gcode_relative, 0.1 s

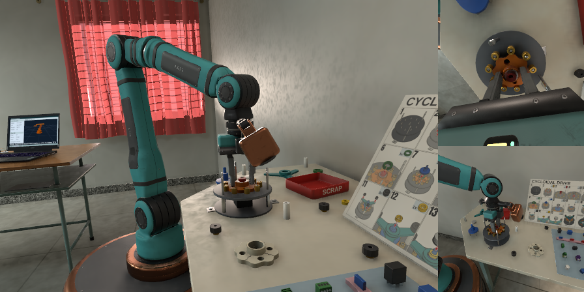R 410 -232 72, 0 0 -100, 97 26 0, 39. Camera 491 -923 282, -19 97 -17, 98 18 -6

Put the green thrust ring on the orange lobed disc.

G91 G1 X-0.3 Y0.4 Z6.1
